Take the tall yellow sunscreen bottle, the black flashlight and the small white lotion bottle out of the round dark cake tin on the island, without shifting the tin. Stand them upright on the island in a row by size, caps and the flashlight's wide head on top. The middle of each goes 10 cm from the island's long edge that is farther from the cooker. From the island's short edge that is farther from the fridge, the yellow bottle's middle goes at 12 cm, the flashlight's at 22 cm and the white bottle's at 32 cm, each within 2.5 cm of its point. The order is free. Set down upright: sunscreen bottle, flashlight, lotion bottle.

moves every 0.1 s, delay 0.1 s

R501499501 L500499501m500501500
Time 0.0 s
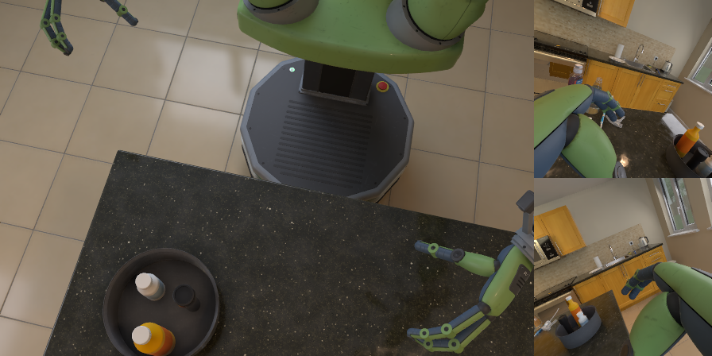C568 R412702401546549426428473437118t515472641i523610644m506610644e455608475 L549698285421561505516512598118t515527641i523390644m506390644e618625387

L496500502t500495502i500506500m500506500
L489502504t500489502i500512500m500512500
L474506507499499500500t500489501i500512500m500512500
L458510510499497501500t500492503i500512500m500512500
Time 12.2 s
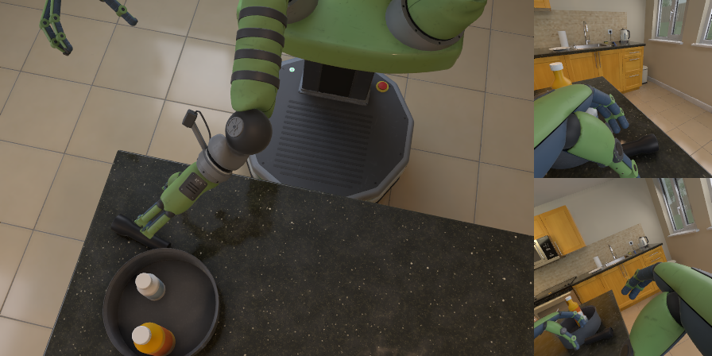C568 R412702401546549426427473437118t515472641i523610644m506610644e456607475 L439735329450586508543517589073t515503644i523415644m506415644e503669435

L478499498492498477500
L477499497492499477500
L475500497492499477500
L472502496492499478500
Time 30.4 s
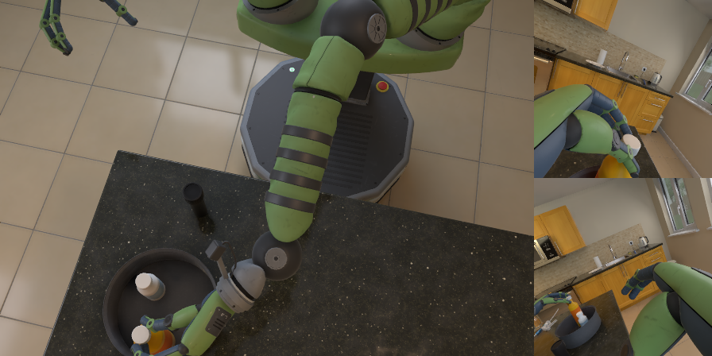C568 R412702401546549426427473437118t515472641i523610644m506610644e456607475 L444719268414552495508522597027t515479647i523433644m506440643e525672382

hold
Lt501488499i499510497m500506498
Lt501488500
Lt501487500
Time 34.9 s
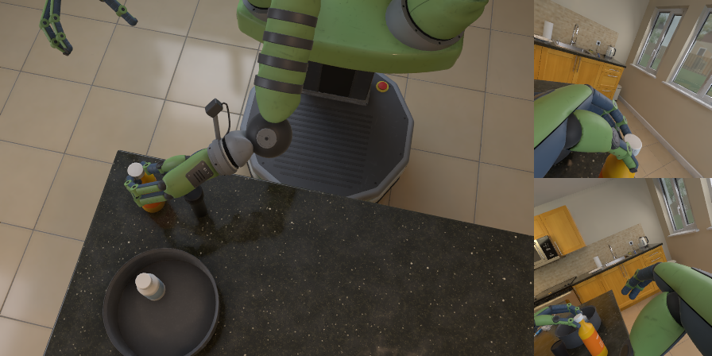C568 R412702401546549426427473437118t515472641i523610644m506610644e456607475 L434719338421556525542519589021t515474647i523434644m506442643e517647422

hold
hold
hold
hold
hold
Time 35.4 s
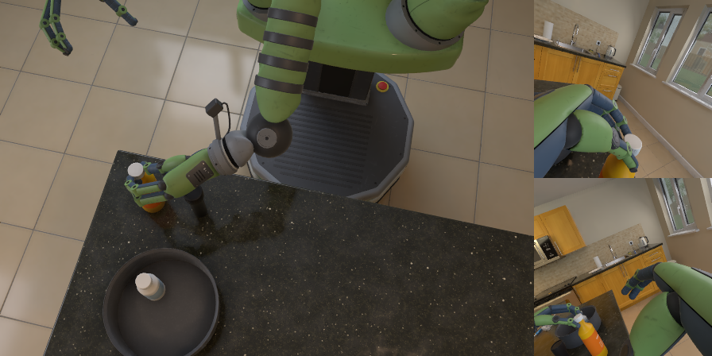C568 R412702401546549426427473437118t515472641i523610644m506610644e456607475 L435719338421556525542519589022t515475647i523434644m506442643e518646422

L501499501t501492500i499507498m500502499
Lt500498500i500502500m500501500
Lt500501500i500499500m500499500
Lt500501500i500499500m500498500
Lt500502500i500498499m500497500
Lt500503500m500497500
Lt500510500i500494500m500492500
Lt500515499i500489500m500487500
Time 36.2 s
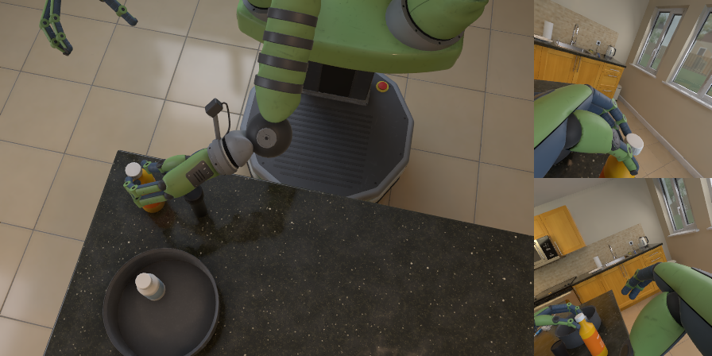C568 R412702401546549426427473437118t515472641i523610644m506610644e456607475 L435719338421556525542519589029t515478647i523431643m506438643e518646422

Lt500518498i500485500m500484500
Li500491500
Li500498500m500495500
Li500503500
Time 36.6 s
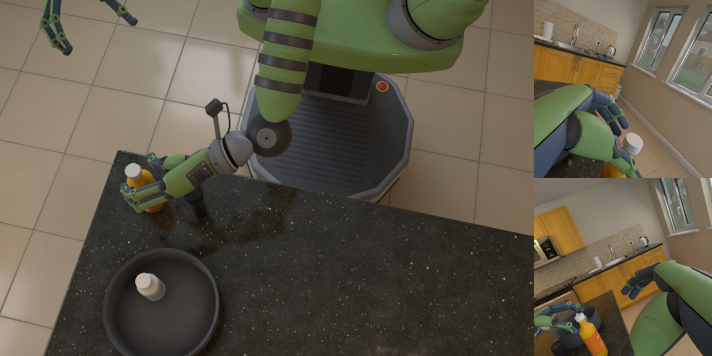C568 R412702401546549426427473437118t515472641i523610644m506610644e456607475 L435719338421556525542519589063t515496645i523416644m506421643e518646422

Li500504500
hold
hold
L504500493
L508501483
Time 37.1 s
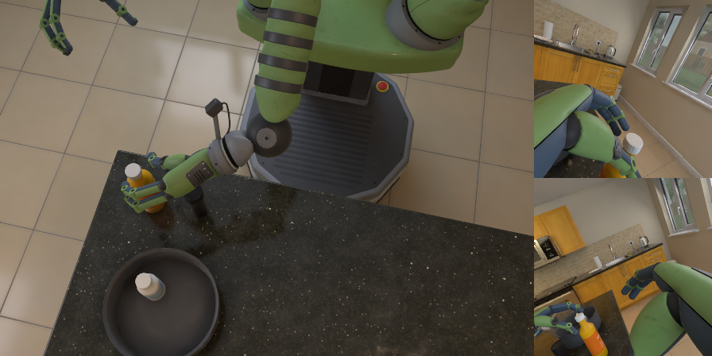C568 R412702401546549426427473437118t515472641i523610644m506610644e456607475 L435719338421556525542519589062t515497645i523420644m506421643e518646422

L514504466500499500500
L520506451499497501500
L524507440499494502500e502518461
L526508435498491503500e501521461
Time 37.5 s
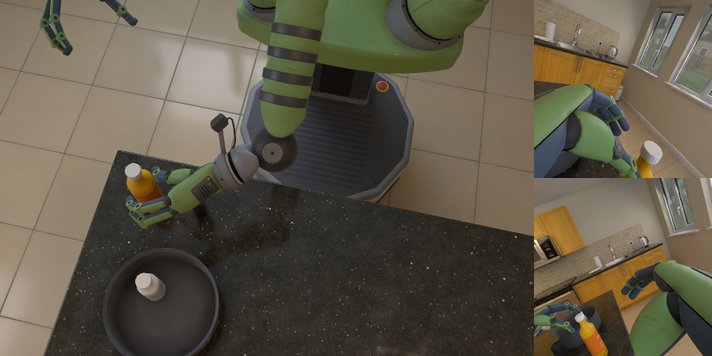C568 R412702401546549426427473437118t515472641i523610644m506610644e456607475 L438721330421556525541519589062t515497645i523420644m506421643e518648415

L526510434498489503500e501523462
L524511434498489503500e503525461
L521512439498491503500e505526461
L517511446e506526463
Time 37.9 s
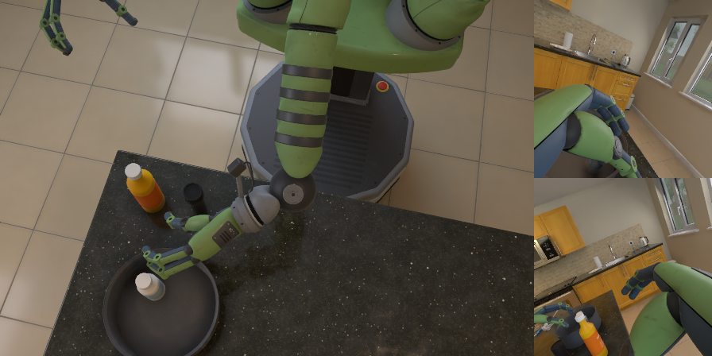C568 R412702401546549426427473437118t515472641i523610644m506610644e456607475 L446724308417554515531522592062t515497645i523420644m506421643e520655403

L512508460
L508506473
L505503486
L503501494
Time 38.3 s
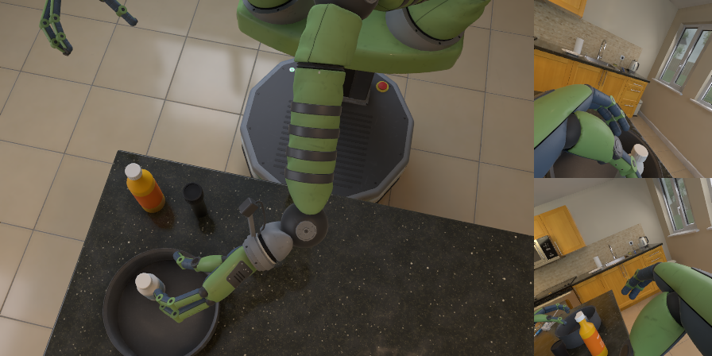C568 R412702401546549426427473437118t515472641i523610644m506610644e456607475 L451727293416553511527523594062t515497645i523420644m506421643e522662392

hold
hold
hold
L496502501
L491505502500499500500
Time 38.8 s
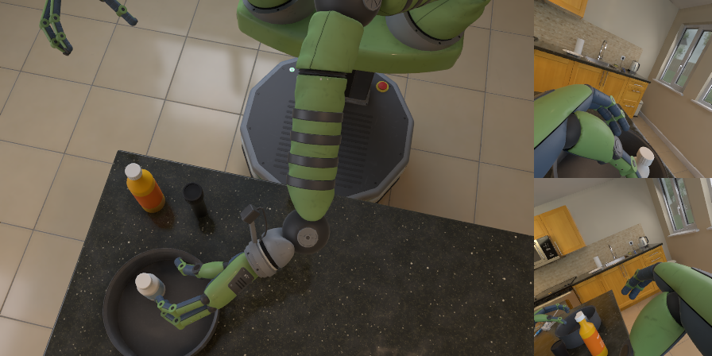C568 R412702401546549426427473437118t515472641i523610644m506610644e455607475 L451728291416553511527523594062t515497645i523420644m506421643e522663390

L481511503
L474515504
L471517505
L473517506
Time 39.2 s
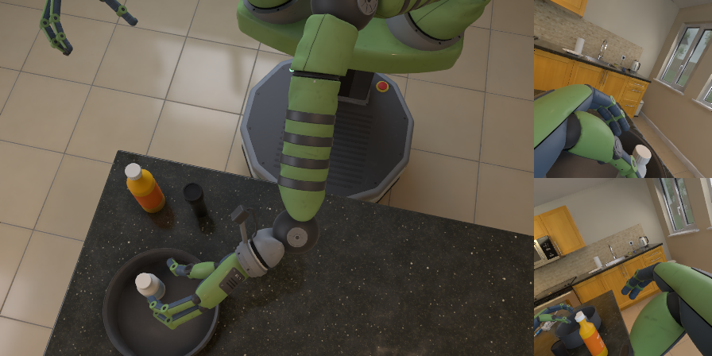C568 R412702401546549426427473437118t515472641i523610644m506610644e455607475 L446731291416553510526523594062t515497645i523420644m506421643e521666390

L480512505
L487508504
hold
hold
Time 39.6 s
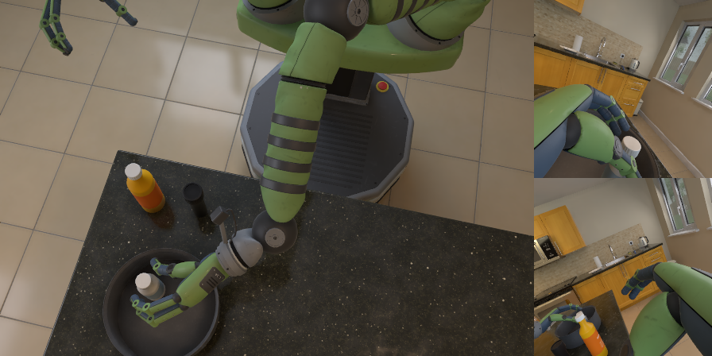C568 R412702401546549426427473437118t515472641i523610644m506610644e456607475 L438736292416553510526523594062t515497645i523420644m506421643e518672390

L500500501
hold
hold
hold
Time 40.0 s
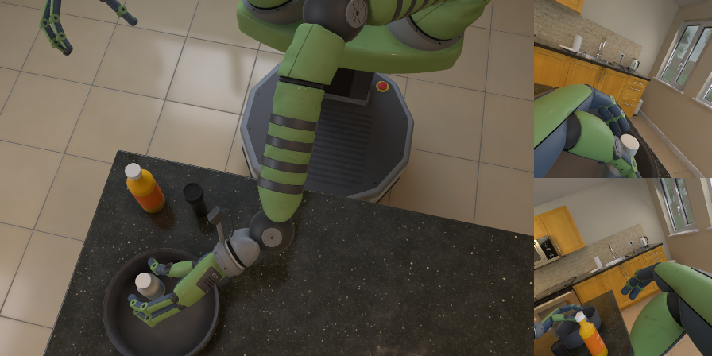C568 R412702401546549426427473437118t515472641i523610644m506610644e456607475 L437736292416553510526523594062t515497645i523420644m506421643e518672390

Lt500495501i500505500m500505500
hold
Lt500495500i500505500m500505500
Lt500496500i500505500m500505500
Lt500496500i500505500m500505500
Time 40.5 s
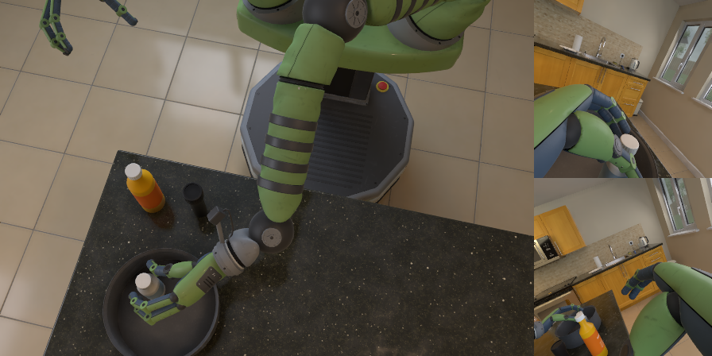C568 R412702401546549426427473437118t515472641i523610644m506610644e456607475 L437736292416553510526523594051t515492646i523426644m506426643e518672390

Lt500495500i500505500m500505500
Lt500495500i500505500m500505500
Lt500495500i500505500m500505500
Lt500495500i500505500m500505500
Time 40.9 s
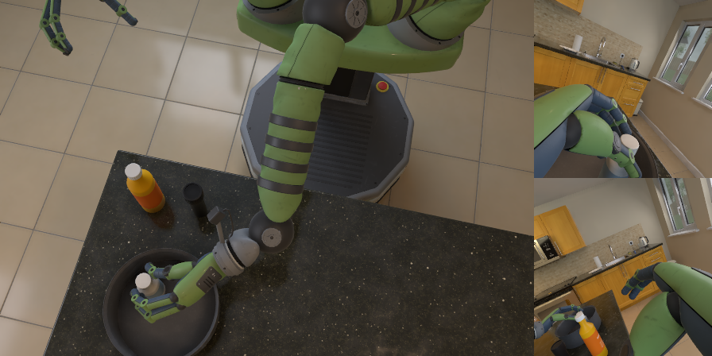C568 R412702401546549426427473437118t515472641i523610644m506610644e456607475 L437736292416553510526523594038t515485646i523432644m506432643e518672390

Lt500495500i500505500m500505500
Lt499500500i500500499m500505500
Lt500501500i500499500m500505500
Lt500497500i500503499m500499500
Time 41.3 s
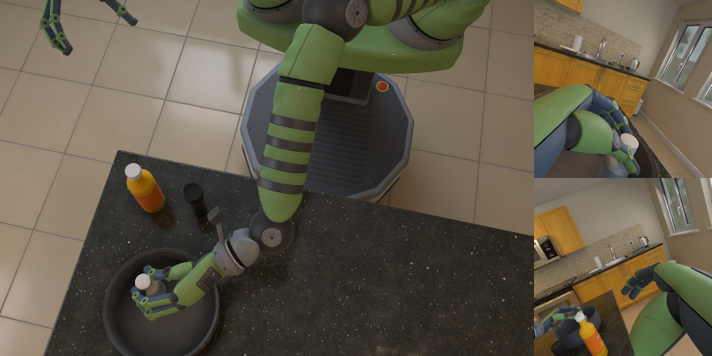C568 R412702401546549426427473437118t515472641i523610644m506610644e456607475 L437736292416553510526523594029t515481647i523435644m506438644e518672390

Lt501490501i499506499m500500499
Lt501486501i499509498m500502499
Lt501486500i499510497m500504498
Lm500505498
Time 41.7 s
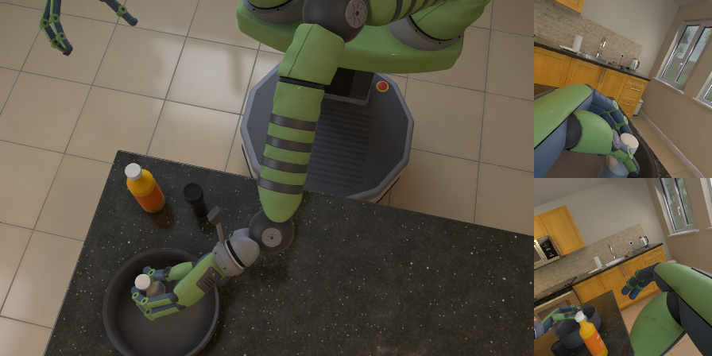C568 R412702401546549426427473437118t515472641i523610644m506610644e456607475 L437736292416553510526523594026t515478647i523436644m506438643e518672390

hold
hold
L503491501
L505481501e501490505
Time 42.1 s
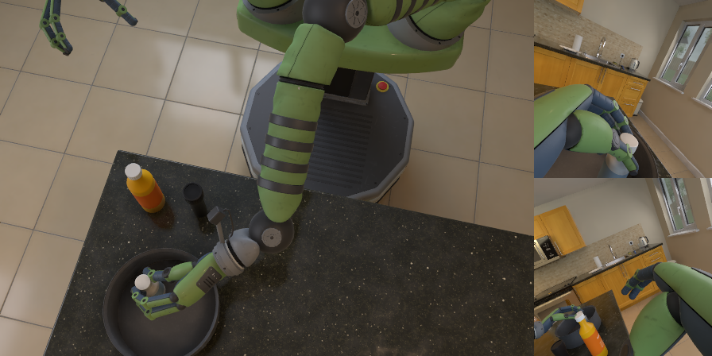C568 R412702401546549426427473437118t515472641i523610644m506610644e456607475 L437736292416553510526523594025t514477647i524436644m506439643e518672390

L511463503e504477509
L518451506
L528445511500499501500
L536449516
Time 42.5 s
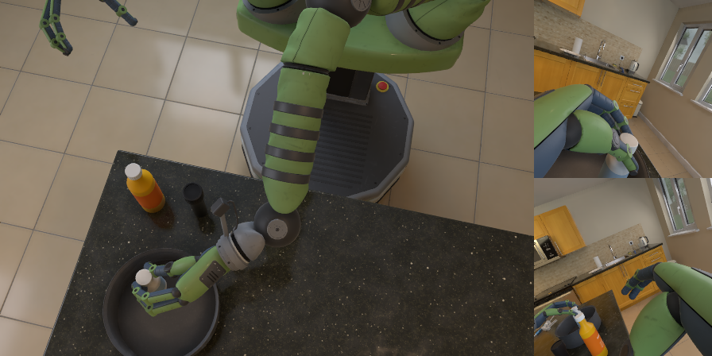C568 R412702401546549426427473436118t515472641i523610644m506610644e455607475 L442723294416553509525523594025t514477647i524436644m506439643e520662394

L542458524500498500500
L547469529500497500500e513456532
L550483536500497500500t503489501i498511497e510462535
L552497541500497500500
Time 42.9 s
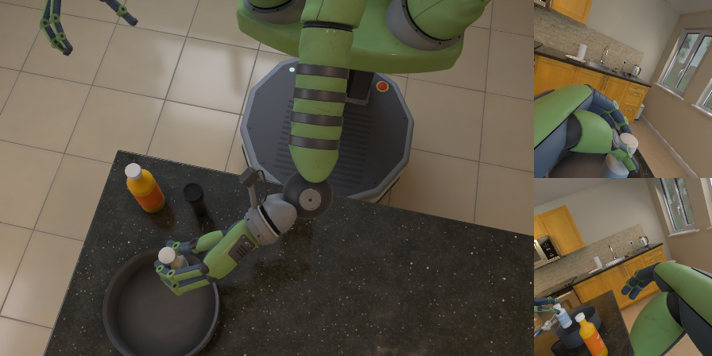C568 R412702401546549426427473436118t515472641i523610644m506610644e456607475 L456712302415553507522524595025t515477647i524436644m506439643e524647404

L551511545500497500500
L550523547500497500500
L547535546500497500500
L543542543e490505515
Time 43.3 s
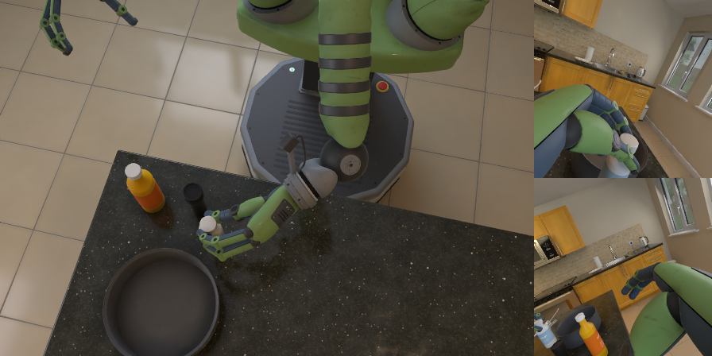C568 R412702401546549426427473436118t515472641i523610644m506610644e455607475 L469716315415552504519524595024t516477648i523436644m506440643e525641412

L536545536
L528543528500499499500
L519535519
L512525511t501489499m500503499
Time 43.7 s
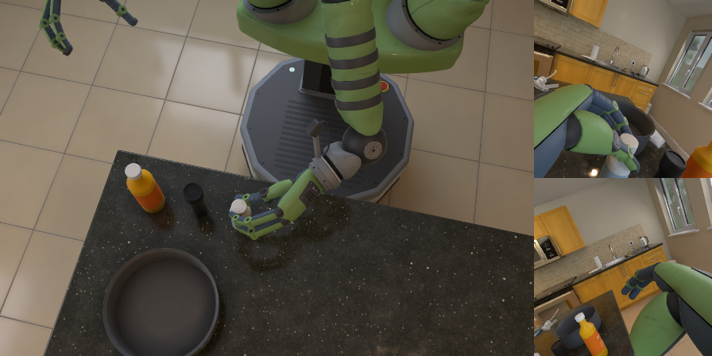C568 R412702401546549426427473436118t515472641i523610644m506610644e456608475 L480730327415553502517524596024t516477648i523436644m506440643e522643416

L506514505
hold
hold
hold
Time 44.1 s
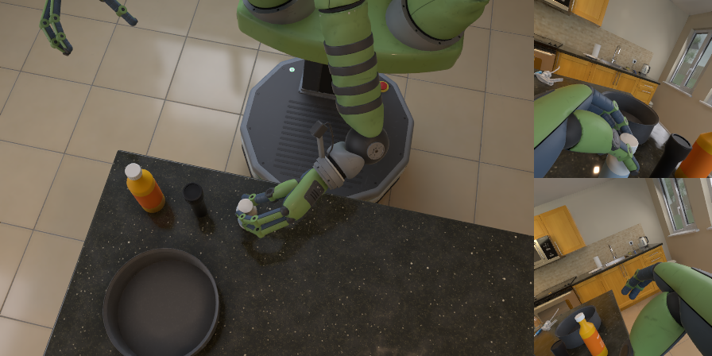C568 R412702401546549426427473437118t515472641i523610644m506610644e456607475 L482735328415553502517524596025t515477647i523436644m506439643e520647415

hold
hold
L501499501
L501500501
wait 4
L501501501
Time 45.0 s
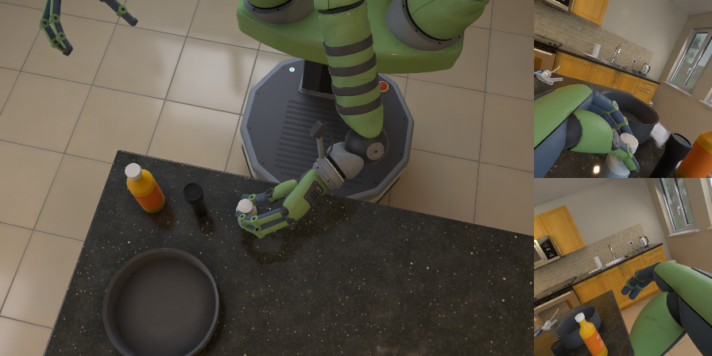C568 R412702401546549426427473437118t515472641i523610644m506610644e456608475 L482736328415553502517524596025t515477647i523436644m506439643e520647414

L501503501
L501506501
L501506500
L501506500
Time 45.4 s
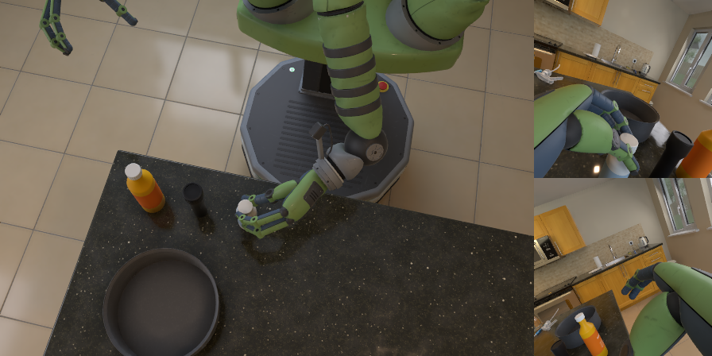C568 R412702401546549426427473437118t515472641i523610644m506610644e456608475 L482737328415553502517524596025t515477647i523436644m506439643e519648414

L501504501
L501499501
L501498501
Lt500489500m499503499
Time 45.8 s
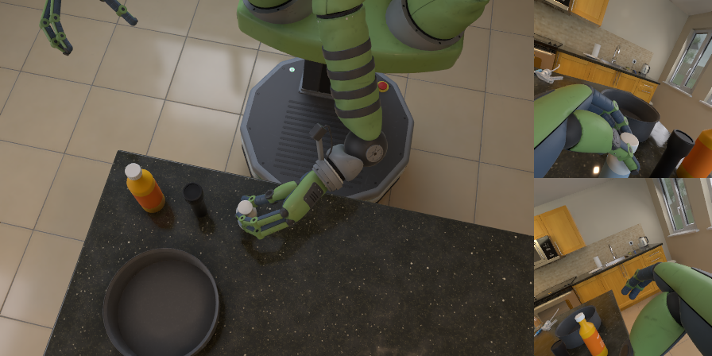C568 R412702401546549426427473437118t515472641i523610644m506610644e455607475 L482737328415553502517524596025t516477647i523436644m507439643e519649413

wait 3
Lt500494500i499506498m500502500
Lt500499500i500501500m500501500
Lt500501500i500499500m500499500
Lt500501500i500499500m500498500
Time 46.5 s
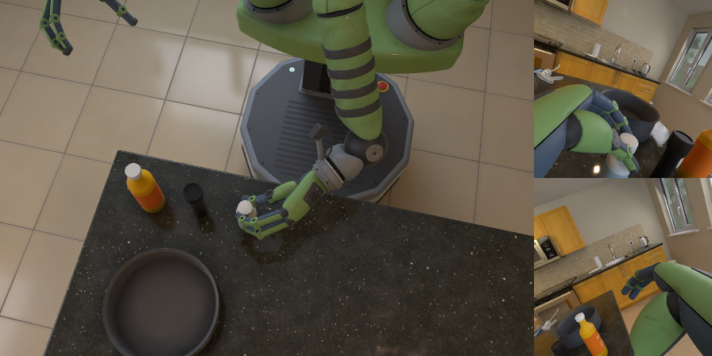C568 R412702401546549426427473437118t515472641i523610644m506610644e456608475 L481737328415553502517524596026t515478647i523435645m506439644e519648414

Lt500502500i500499499m500498499
Lt500503500i500498499m500497499
Lt500509500i500493500m500493500
Lt500516499i500489500m500488501
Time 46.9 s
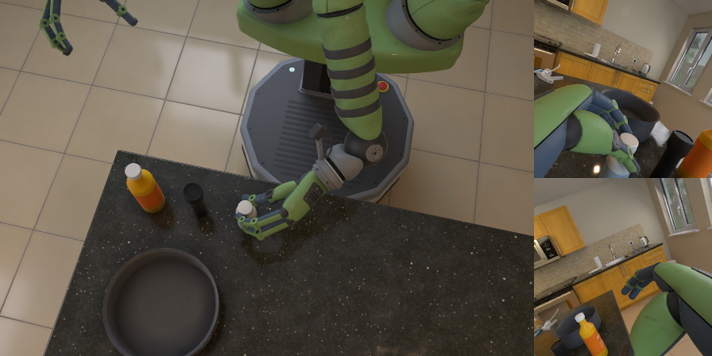C568 R412702401546549426427473437118t515472641i523610644m506610644e456608475 L481737328415553502517524596033t515481647i523432644m506435643e519648414

Lt500515499i500489500m500487501
Li500494499m500491500
Lt500504499
hold
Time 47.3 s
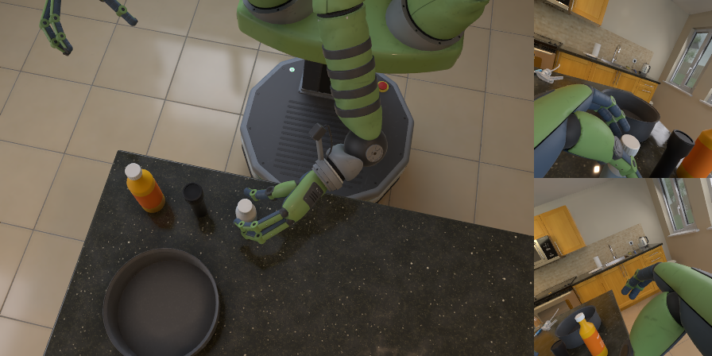C568 R412702401546549426427473437118t515472641i523610644m506610644e456608475 L481737328415553502517524596061t515497646i523421644m506422644e519648414

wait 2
L504493501t500505499i500495500m500495500
L509485501t500510498i500490500m500489500
L518471500t500514499i500485500m500485500
L526459499t500515499i500484500m500484500
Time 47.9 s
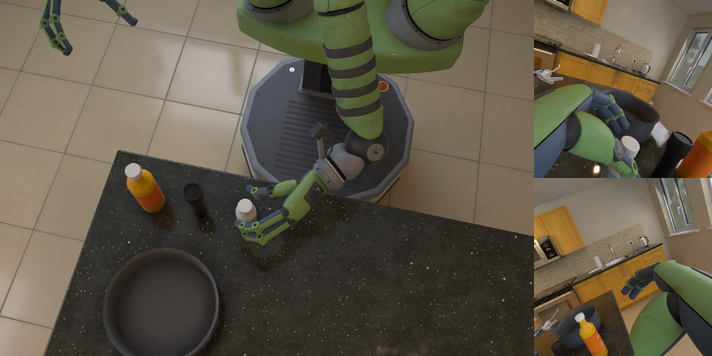C568 R412702401546549426427473437118t515472641i523610644m506610644e456608475 L482736328415553502517524596073t515503644i524415644m506415644e520647414

L534451499t501513500i500484500m500484500
L539449499t500515497i500486500m500485500e533462508
L539453499t500511497e532466508
L534460499e528473507
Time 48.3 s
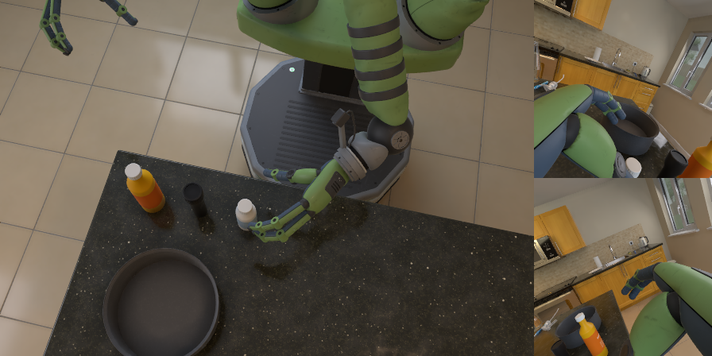C568 R412702401546549426427473436118t515472641i523610644m506610644e455607475 L493720328415553502517524596117t515523642i524392644m506392644e531633417

L526471499
L518480500
L511489500
hold
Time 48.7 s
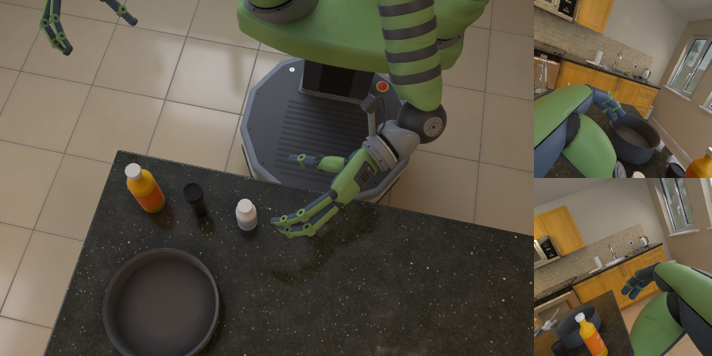C568 R412702401546549426427473436118t515472641i523610644m506610644e455608475 L500711328415553502517524596118t515527641i524390644m506389644e536628419

hold
hold
hold
hold
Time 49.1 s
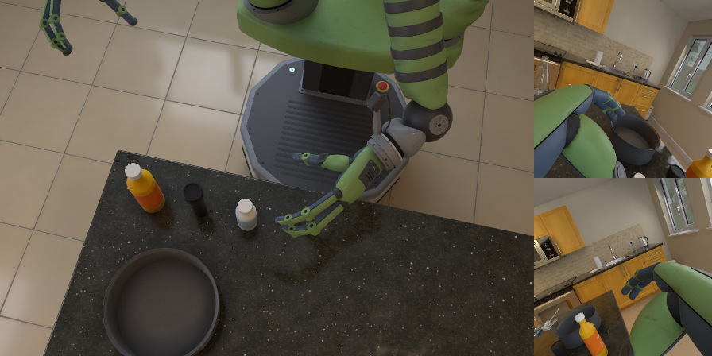C568 R412702401546549426427473436118t515472641i523610644m506610644e455608475 L502710328415553502517524596118t515527641i524390644m506389644e538627419

hold
hold
hold
hold
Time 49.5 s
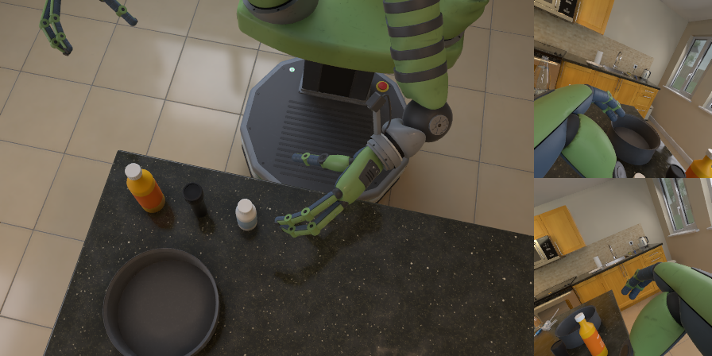C568 R412702401546549426427473437118t515472641i523610644m506610644e455608475 L502710328415553502517524596118t515527641i524390644m506389644e538627419

hold
hold
hold
hold
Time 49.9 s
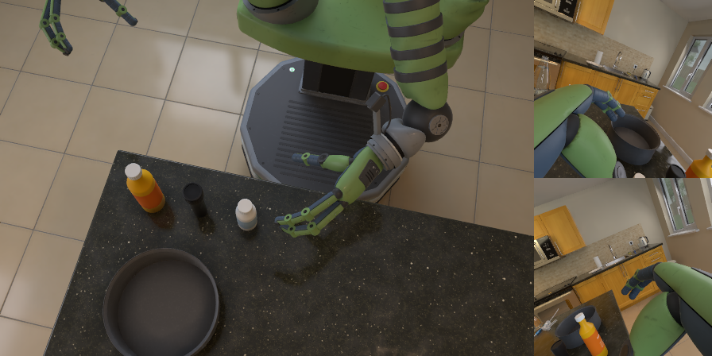C568 R412702401546549426427473436118t515472641i523610644m506610644e455608475 L502710328415553502517524596118t515527641i524390644m506389644e538627419

done
